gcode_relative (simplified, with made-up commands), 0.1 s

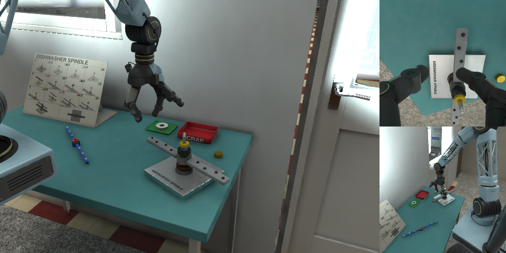R 541 -93 211, -1 1 -100, 98 -22 -1, 43, tips 0 -34 176, 30 125 157, 0 32 178, -30 124 157. Camera -197 -793 669, 73 52 -45, 58 -81 1

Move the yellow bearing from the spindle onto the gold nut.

G91 G1 X4.4 Y-22.8 Z1.5 A0.0 B0.1 C0.3 S42.9
